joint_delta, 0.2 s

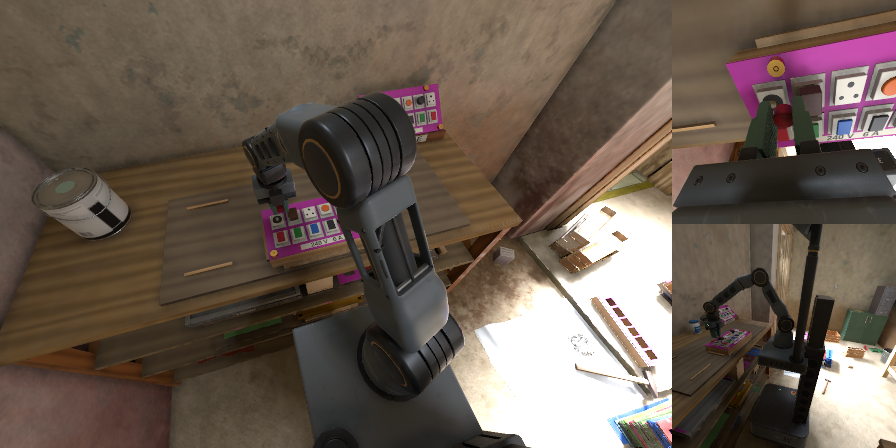R joints -20 26 103 0 51 21, 487 158 119, 0 0 -100, -1 -100 0, 20. Torso joints 510. Base. Camera 9 146 677, 55 -17 -82, -30 -96 0

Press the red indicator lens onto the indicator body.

R480500505506496517480 B500500500
